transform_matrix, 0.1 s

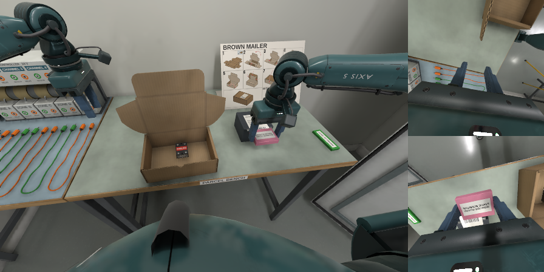R 421 -250 982, 1 -1 -100, -1 100 -1, 73. L 534 256 1059, -1 1 -100, -100 -3 1, 40. Base. Head -8 46. Camera 109 -12 1333, 69 -10 -72, -15 -99 0
right matrix: -1.000 -0.007 0.011 0.421 -0.007 1.000 -0.008 -0.250 -0.011 -0.008 -1.000 0.982; gripper: 0.073
left matrix: 0.033 -0.999 -0.010 0.534 -0.999 -0.033 0.011 0.256 -0.012 0.009 -1.000 1.059; gripper: 0.040
base: 0.000 0.000 0.000
head: -0.148 0.798

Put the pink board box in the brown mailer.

right matrix: -1.000 -0.007 0.012 0.423 -0.007 1.000 -0.003 -0.186 -0.012 -0.003 -1.000 0.982; gripper: 0.070
left matrix: 0.033 -0.999 -0.010 0.533 -0.999 -0.033 0.011 0.256 -0.011 0.009 -1.000 1.058
